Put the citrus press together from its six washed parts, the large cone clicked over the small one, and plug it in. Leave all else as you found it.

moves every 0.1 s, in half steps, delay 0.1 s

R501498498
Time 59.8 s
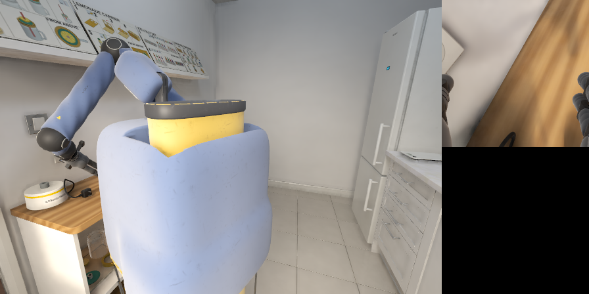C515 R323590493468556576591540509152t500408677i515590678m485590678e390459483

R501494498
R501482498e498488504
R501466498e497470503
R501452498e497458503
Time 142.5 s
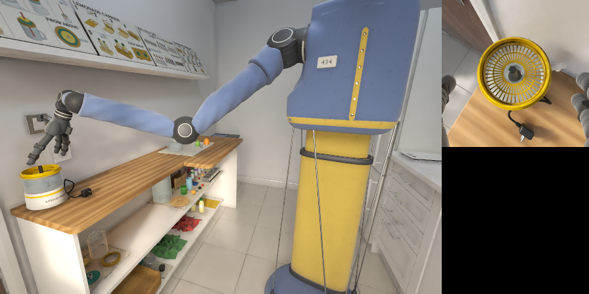C515 R313567458456589488486507599152t500411676i515588678m485588678e464537463

hold
hold
hold
R511496514500502500500t500509500i500491500m500490500
R520496529t500512500i500487500m500487500
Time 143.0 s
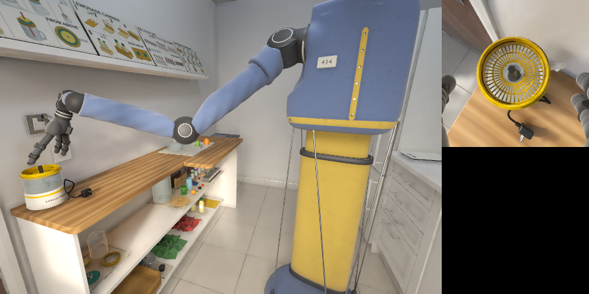C515 R313567460456589488486507599150t500413677i515586678m485586678e464538464

R532498545500504500500t500511500i500488500m500488500
R539498559501506503500t500508500i500488500m500488500
R553502581501510503500t500506500i500488500m500487500
R565504600502512501500t500505500i500488500m500487500
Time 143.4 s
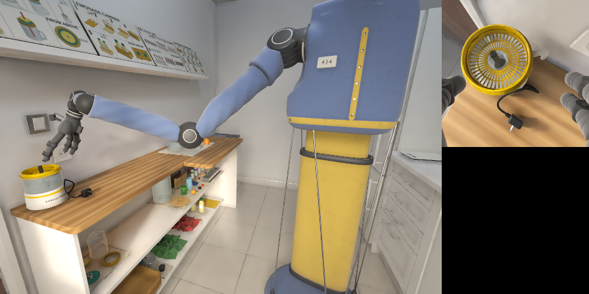C515 R321567472454589490491506599120t500426677i515569678m485568678e470547471

R569504608502512501500t500506500i500488500m500488500
R569504610502512501500t500507500i500488500m500487500
R569506608502512501500t500508500i500488500m500488500
R569506608503512499500t500509500i500489500m500495500
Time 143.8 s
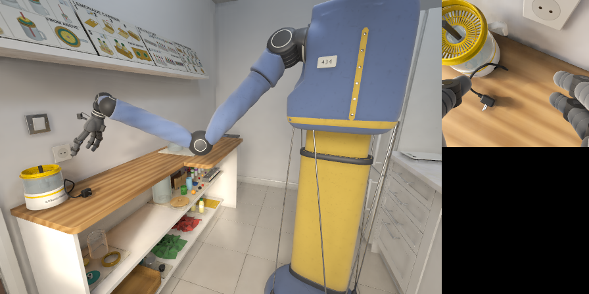C515 R335569495452588495499506600097t500434677i515555678m485553678e480559486

R571506609503512499500t500510500i500495500m500495500
R571506609502512501500t500510500i500496500m500496500
R569508608502512501500t500510500
R570506611503512499500t500498500i500499500m500499500
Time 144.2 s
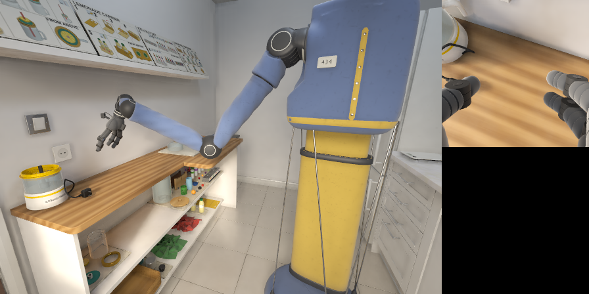C515 R350571519451587500508505600080t500446677i515548678m485548678e490567501

R569504610503512499500t500506500i500493500m500493500
R570506613504512502500t500503500i500499500m500499500
R570508611504512502500
R570508611502512501500t500502500
